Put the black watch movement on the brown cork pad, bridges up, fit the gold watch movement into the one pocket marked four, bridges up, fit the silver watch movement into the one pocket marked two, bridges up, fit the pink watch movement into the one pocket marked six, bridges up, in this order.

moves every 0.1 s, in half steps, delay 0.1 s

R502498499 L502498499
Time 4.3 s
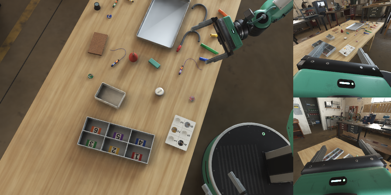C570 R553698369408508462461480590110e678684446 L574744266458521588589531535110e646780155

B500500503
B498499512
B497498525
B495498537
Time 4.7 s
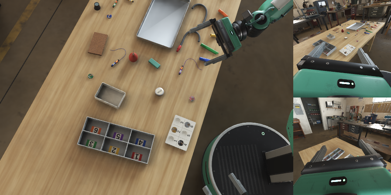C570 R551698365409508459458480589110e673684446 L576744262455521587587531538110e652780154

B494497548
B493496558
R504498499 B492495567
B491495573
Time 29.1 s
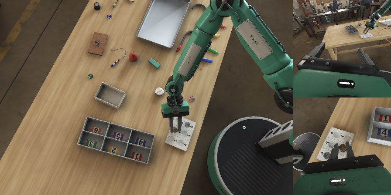C570 R547797320509572431401499486024e579688408 L626744209411521540545531584110e753780171

R524490450500484500500
R523498453500486500500
R520502462500488500500
R515506474498492501500
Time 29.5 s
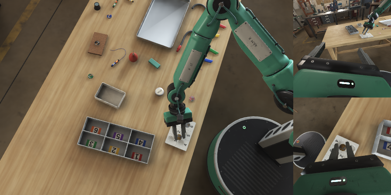C570 R552795310517572433403500475024e574691405 L626744209411521540545531584110e753780171

R509508482498496501500
R507510489500498500500
R503508497500498500500
R503506501
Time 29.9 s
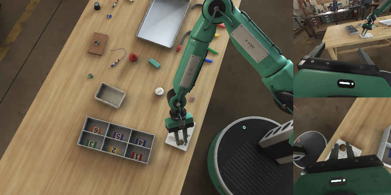C570 R554797307520572433404500472024e572694404 L626744209411521540545531584110e753780171

R502504499
hold
hold
hold
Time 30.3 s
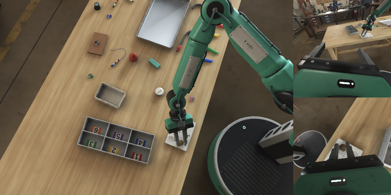C570 R554798307520571433404499471024e572695404 L626744209411521540545531584110e753780171

hold
R503498501
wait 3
R503500501
R503502501
R502504499
hold
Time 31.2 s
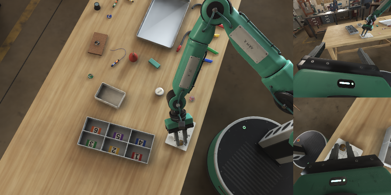C570 R554799307520571433404499471024e572696404 L626744209411521540545531584110e753780171

R503502501
R503502501
R502502499
hold
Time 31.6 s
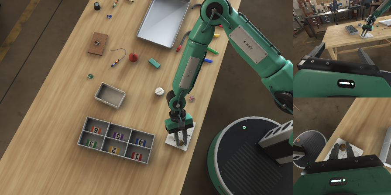C570 R554800307520571433404499471024e572697404 L626744209411521540545531584110e753780171

hold
R501498502
hold
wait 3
R503498501500500500510
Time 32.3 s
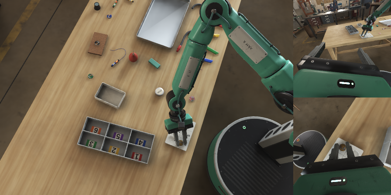C570 R554800307520571433404500471024e572697404 L626744209411521540545531584110e753780171

R503498501500500500508
hold
R502498499
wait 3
R503490501
